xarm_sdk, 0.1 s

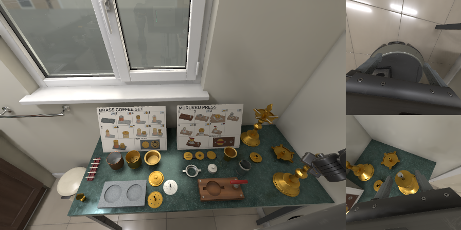R 289 -698 1023, 30 -58 -76, -89 -46 1, 60. L 15 312 523, 11 -2 -99, 97 -21 11, 110. Base. Camera 131 -19 1624, 71 -16 -69, -22 -98 0
right.set_servo_cartesian([288.7, -698.4, 1022.6, 179.5, -40.8, -62.5])
right.set_gripper_position(465)
left.set_servo_cartesian([15.1, 311.8, 523.4, 173.5, 0.0, 77.7])
left.set_gripper_position(850)
base.move(0.0, 0.0, 0.0)

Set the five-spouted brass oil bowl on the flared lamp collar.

right.set_servo_cartesian([283.1, -687.1, 1028.3, 179.6, -40.8, -62.5])
left.set_servo_cartesian([14.8, 312.2, 523.4, 173.5, 0.0, 77.7])
